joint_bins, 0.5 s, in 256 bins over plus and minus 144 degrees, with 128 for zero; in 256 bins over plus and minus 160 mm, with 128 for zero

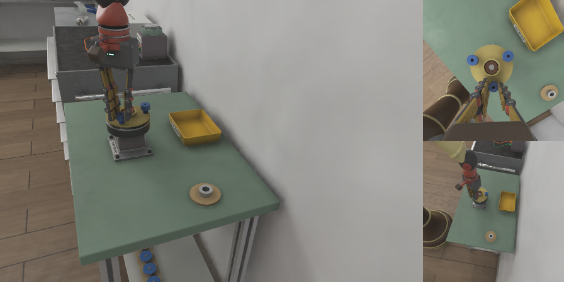R joints -19 29 31 82 0 38 -49, 615 200 138, 0 0 -100, 93 -37 0, 22. Torso joints 411. Camera 662 -508 507, 22 81 -54, 97 -21 9

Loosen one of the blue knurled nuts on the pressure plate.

128 128 128 128 128 128 75 0 128
